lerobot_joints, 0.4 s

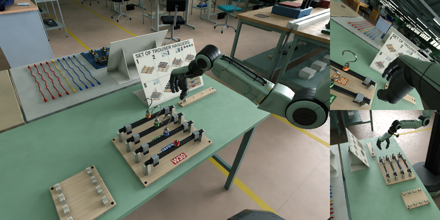R joints 2 17 90 -16 -70 25, 700 -54 181, 5 -1 -100, 90 -43 5, 40, tips 20 27 149, 27 85 150, 5 86 150, -16 86 145. Torso joints 827. Base. Camera 321 621 709, 43 -64 -63, -82 -57 2
{"j1.pos": 1.9, "j2.pos": 16.8, "j3.pos": 89.9, "j4.pos": -15.5, "j5.pos": -70.1, "j6.pos": 24.5, "grip.pos": 35, "thumb_x.pos": 19.8, "thumb_y.pos": 26.7, "thumb_z.pos": 148.7, "index_x.pos": 27.1, "index_y.pos": 85.3, "index_z.pos": 150.1, "middle_x.pos": 5.5, "middle_y.pos": 85.8, "middle_z.pos": 149.6, "ring_x.pos": -16.2, "ring_y.pos": 86.1, "ring_z.pos": 145.3, "t1.pos": 826.8, "forward.pos": 0.0, "left.pos": 0.0, "turn_left.pos": 0.0}

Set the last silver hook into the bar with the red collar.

{"j1.pos": 14.4, "j2.pos": 20.9, "j3.pos": 77.6, "j4.pos": -3.7, "j5.pos": -57.3, "j6.pos": 6.0, "grip.pos": 34, "thumb_x.pos": 19.6, "thumb_y.pos": 26.8, "thumb_z.pos": 148.7, "index_x.pos": 27.1, "index_y.pos": 85.4, "index_z.pos": 150.1, "middle_x.pos": 5.5, "middle_y.pos": 85.8, "middle_z.pos": 149.7, "ring_x.pos": -16.1, "ring_y.pos": 86.1, "ring_z.pos": 145.3, "t1.pos": 826.9, "forward.pos": -0.2, "left.pos": 0.0, "turn_left.pos": 0.0}
